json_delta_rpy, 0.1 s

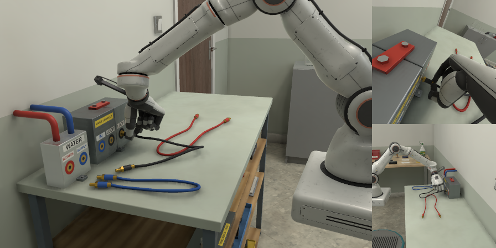R 737 49 38, 26 4 -96, 14 -99 0, 0, tips 24 54 154, 26 78 156, 10 62 91, -14 58 82, -30 58 74. Base. Camera 82 892 442, 45 -83 -32, -88 -47 -2

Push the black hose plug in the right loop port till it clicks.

{"arm": {"position": {"x": 3.8, "y": 0.5, "z": -0.1}, "rotation": {"roll": -0.1, "pitch": -0.5, "yaw": -0.6}, "thumb": {"thumb_x": -0.3, "thumb_y": -1.9, "thumb_z": 2.1}, "index": {"index_x": -1.0, "index_y": 2.0, "index_z": 3.0}, "ring": {"ring_x": 0.4, "ring_y": 1.4, "ring_z": 0.5}}}
